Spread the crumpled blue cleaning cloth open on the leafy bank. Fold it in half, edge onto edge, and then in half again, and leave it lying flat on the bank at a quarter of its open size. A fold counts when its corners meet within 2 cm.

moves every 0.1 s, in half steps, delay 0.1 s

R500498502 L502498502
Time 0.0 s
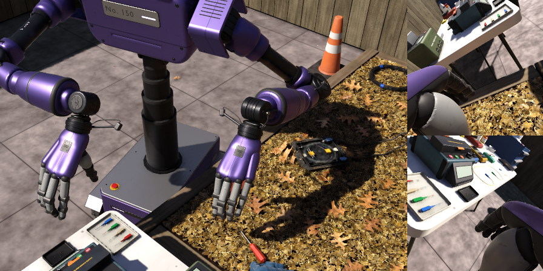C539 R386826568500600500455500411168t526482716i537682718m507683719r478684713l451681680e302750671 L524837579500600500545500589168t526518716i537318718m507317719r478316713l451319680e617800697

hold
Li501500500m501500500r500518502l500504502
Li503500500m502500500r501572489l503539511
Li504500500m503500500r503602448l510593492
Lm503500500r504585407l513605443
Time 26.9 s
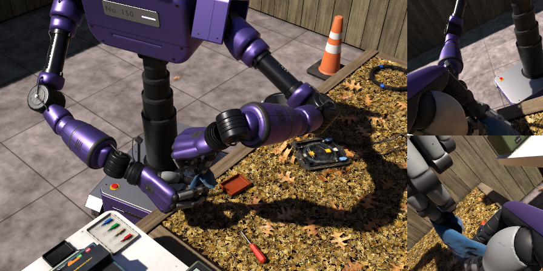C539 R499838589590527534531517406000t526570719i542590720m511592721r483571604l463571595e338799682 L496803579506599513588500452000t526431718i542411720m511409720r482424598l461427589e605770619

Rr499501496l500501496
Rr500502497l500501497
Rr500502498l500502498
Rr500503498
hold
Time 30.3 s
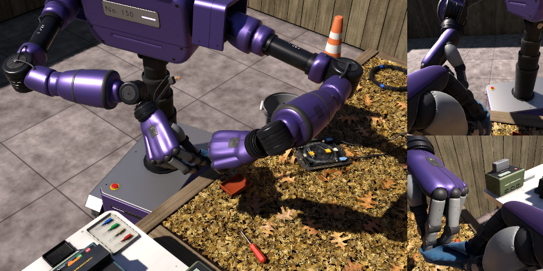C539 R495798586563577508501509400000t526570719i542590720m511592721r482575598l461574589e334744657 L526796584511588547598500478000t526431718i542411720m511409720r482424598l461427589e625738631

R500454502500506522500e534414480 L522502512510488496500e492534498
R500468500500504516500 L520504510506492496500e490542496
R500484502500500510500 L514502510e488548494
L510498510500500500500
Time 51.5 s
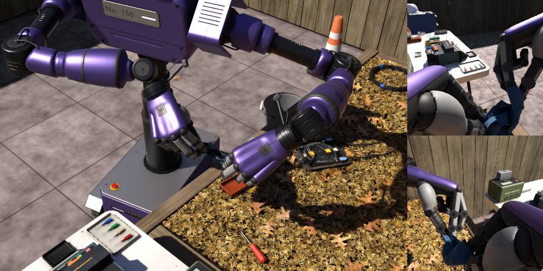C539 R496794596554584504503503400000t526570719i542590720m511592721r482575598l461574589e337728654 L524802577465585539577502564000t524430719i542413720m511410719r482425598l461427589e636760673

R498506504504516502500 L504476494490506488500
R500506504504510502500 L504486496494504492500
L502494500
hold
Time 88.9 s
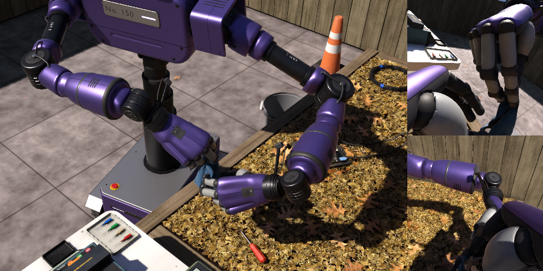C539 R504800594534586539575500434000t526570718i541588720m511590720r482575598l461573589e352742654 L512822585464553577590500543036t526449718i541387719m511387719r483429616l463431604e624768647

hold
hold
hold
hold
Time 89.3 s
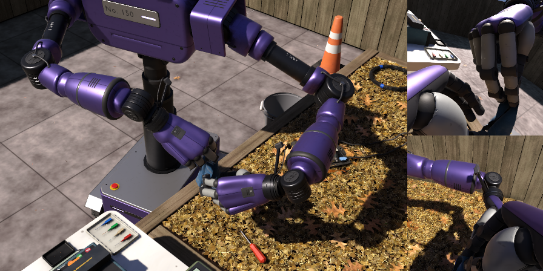C539 R504800594534586539575500434000t526570718i541588720m511590720r482575598l461573589e352742654 L512822585464553577590500543036t526449718i541387719m511387719r483429616l463431604e624768647

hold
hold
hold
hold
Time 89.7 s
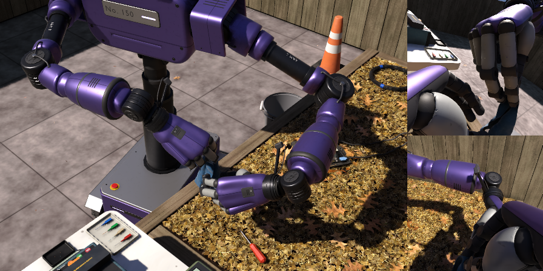C539 R504800594534586539575500434000t526570718i541588720m511590720r482575598l461573589e352742654 L512822585464553577590500543036t526449718i541387719m511387719r483429616l463431604e624768647

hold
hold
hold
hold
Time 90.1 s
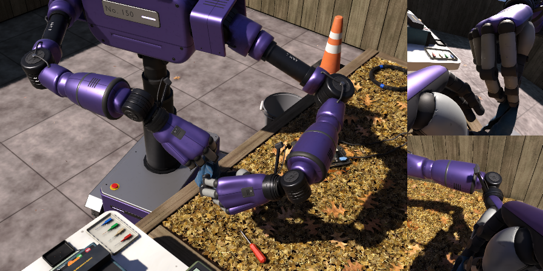C539 R504800594534586539575500434000t526570718i541588720m511590720r482575598l461573589e352742654 L512822585464553577590500543036t526449718i541387719m511387719r483429616l463431604e624768647

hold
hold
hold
R498498502500502500500 L506498502
R498498502502508502500 L510498500502496500500
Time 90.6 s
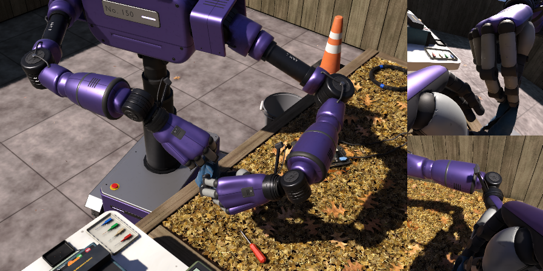C539 R504800594534586539575500434000t526570718i541588720m511590720r482575598l461573589e352742654 L512822585464553577590500543036t526449718i541387719m511387719r483429616l463431604e624768647

R496498502504516504500 L516500498502490502500
R494498502506522508500 L522502498502488502500e502502508
R492498500508526508500 L528502498504484502500
R490496498510530508500 L530502496504482502500
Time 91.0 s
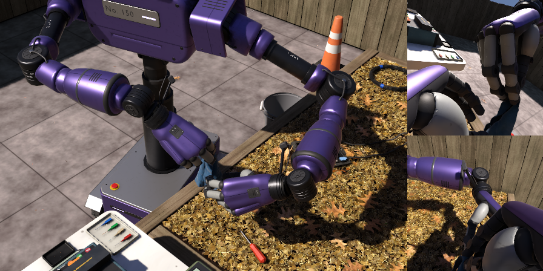C539 R502800594537585538564506423000t526570718i542588720m511590720r482575598l461573589e349736653 L516822583456552573586500551036t526449718i541387719m511387719r483429616l463431604e628766652

R490498500510532508500 L530504496506484504500
R492496500510532508500 L528502496506484504500
R490500500510532508500 L524502496506486504500
R488500498512532508500e504494498 L520502498506486504500
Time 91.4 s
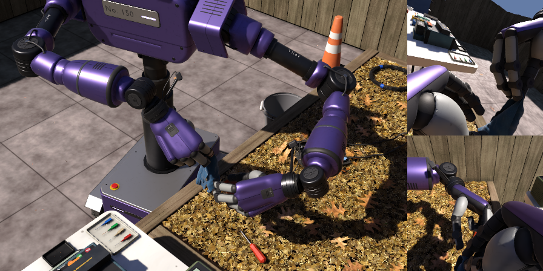C539 R501800593541584535545515412000t526570718i542588720m511590720r482575598l461573589e346729653 L521823581446549568578500562036t526449718i541387719m511387719r483429616l463431604e630769660

R490498496512532506500e502516500 L514504498506488504500
R490500494514530506500e506518500 L510504498506488504500
R490500496514530504500e508506498 L506502498506490506500
R490500494514530504500e508500500 L504500500504490506500e494510496
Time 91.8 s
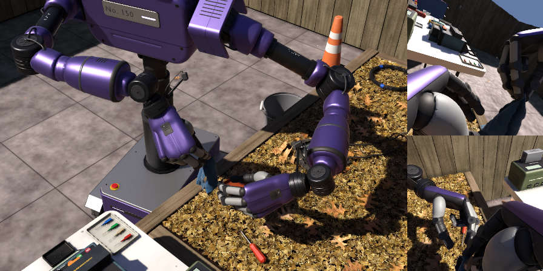C539 R499800591547582532521525405000t526570718i542588720m511590720r482575598l461573589e346726653 L523824579437544564571500570036t526449718i541387719m511387719r483429616l463431604e630772668

R490502494514530504500 L502502500504488506500
R490500494514532502500 L502502500506488506500
R490500496514532500500 L504504500506488506500
R488500494514532500500 L504502500504488506500
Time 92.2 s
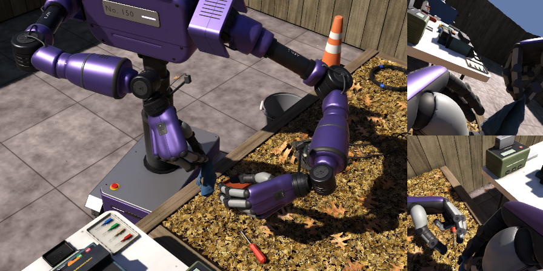C539 R496800589556578527494536407000t526570718i542588720m511589720r482575598l461573589e346723653 L524824578429538559564500577036t526449718i541387719m511387719r483429616l463431604e630776674

R488500494514530500500 L504502500504488506500
R490500496514530498500 L504502500504488506500
R490502496512532498500 L502502500504488506500
R488502494512532498500 L502502500504488506500
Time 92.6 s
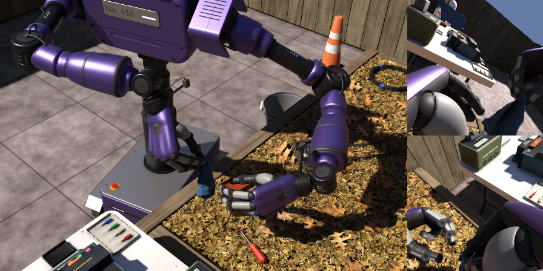C539 R494800587564575520473545415000t526570718i542589720m511589720r482575598l461573589e346722653 L524825577422534553556500583036t526449718i541387719m511387719r483429616l463431604e629780681

R490500496512532496500 L502502502504488508500
R490502496512530494500 L504502500504488508500
R492502498512528494500 L504504500504488506500e494512504
R492500498510524496500 L502502500504490504500
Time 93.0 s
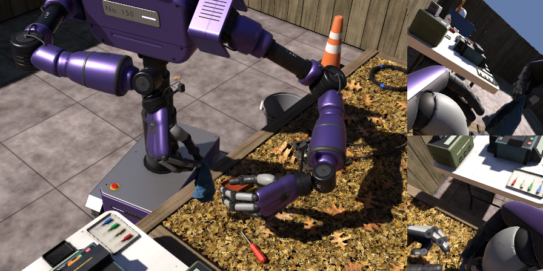C539 R492800585570571511458553426000t526570718i542589720m511589720r482575598l461573589e346723653 L524825576417529547549500587036t526449718i541387719m511387719r483429616l463431604e628783685

R494500500506516498500 L502500502502492504500
R498500500504508498500
hold
hold
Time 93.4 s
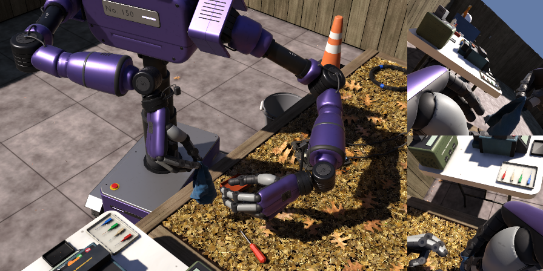C539 R491801584573568506451557434000t526570718i542589720m511589720r482575598l461573589e346724653 L524825576414526543545500589036t526449718i541387719m511387719r483429616l463431604e628784689

hold
R502496504500500502500
R500498502
R500498502
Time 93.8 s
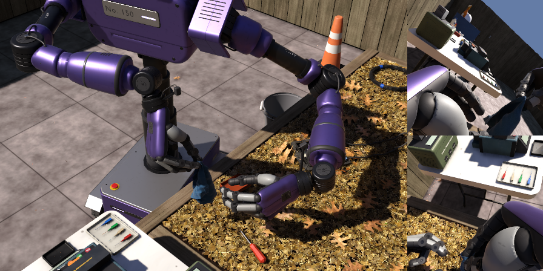C539 R491800584572569506451557434000t526570718i542589720m511589720r482575598l461573589e346724653 L524825576414526544545500589036t526449718i541387719m511387719r483429616l463431604e628784689

hold
hold
hold
hold
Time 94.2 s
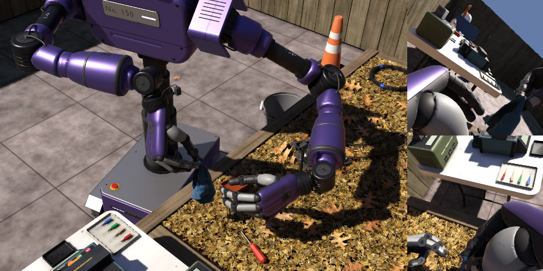C539 R491800584572569506451557434000t526570718i542589720m511589720r482575598l461573589e346723653 L524825576414526544545500589036t526449718i541387719m511387719r483429616l463431604e628784689

hold
hold
hold
hold
